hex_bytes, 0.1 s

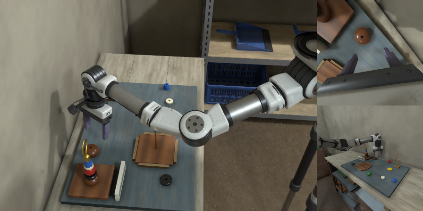R -226 966 907, -8 99 -9, -80 -1 60, 76. Base. Camera 1045, -1 68 73, 100 1 0

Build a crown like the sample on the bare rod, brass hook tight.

82E7ED7FB7DF8578C04F2800800800
